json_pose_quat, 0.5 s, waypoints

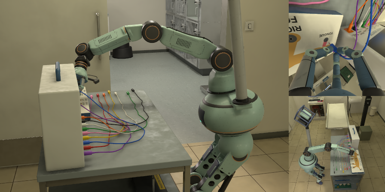R 687 229 103, 13 72 -68, 13 67 73, 10, tips 0 -19 147, 9 4 146, -9 3 145. Base. Camera 329 1868 621, 2 -95 -30, -100 -1 -1
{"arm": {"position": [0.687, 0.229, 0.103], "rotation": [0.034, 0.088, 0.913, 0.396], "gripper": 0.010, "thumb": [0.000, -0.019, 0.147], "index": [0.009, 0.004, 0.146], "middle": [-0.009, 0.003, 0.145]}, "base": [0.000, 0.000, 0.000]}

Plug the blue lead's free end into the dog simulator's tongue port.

{"arm": {"position": [0.687, 0.227, 0.087], "rotation": [0.032, 0.085, 0.914, 0.396], "gripper": 0.000, "index": [0.001, 0.003, 0.142], "middle": [0.001, 0.002, 0.141]}}
